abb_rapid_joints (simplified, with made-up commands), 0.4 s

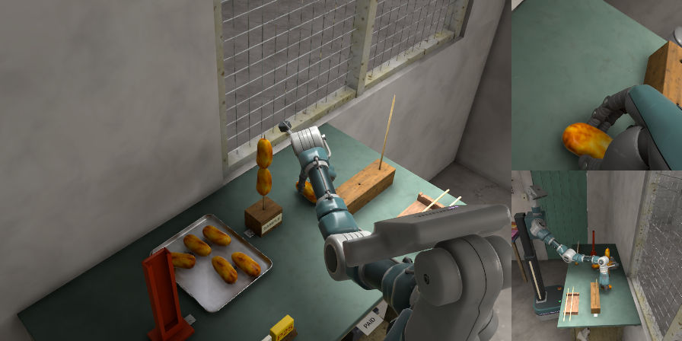R joints 47 25 31 52 -25 -87 67, 564 -589 888, 19 19 -96, -25 -94 -24, 31, tips 15 24 124, 23 69 125, 7 71 125, -10 40 59, -21 39 53. Torso joints 744. Base. Camera 20 372 1930, 45 -59 -67, -80 -60 0
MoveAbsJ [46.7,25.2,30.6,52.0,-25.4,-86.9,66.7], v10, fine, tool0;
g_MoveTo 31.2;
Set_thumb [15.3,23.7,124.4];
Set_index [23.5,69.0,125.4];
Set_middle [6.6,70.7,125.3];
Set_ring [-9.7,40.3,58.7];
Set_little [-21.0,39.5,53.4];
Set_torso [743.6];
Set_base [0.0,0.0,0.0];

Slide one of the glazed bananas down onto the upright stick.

MoveAbsJ [46.3,26.1,27.1,61.0,-24.8,-91.1,56.1], v150, fine, tool0;
g_MoveTo 16.0;
Set_thumb [15.2,33.1,122.0];
Set_index [23.7,64.9,124.1];
Set_middle [6.6,66.7,123.4];
Set_ring [-10.6,42.1,56.8];
Set_little [-20.9,40.3,52.2];
Set_base [0.0,-0.1,0.0];
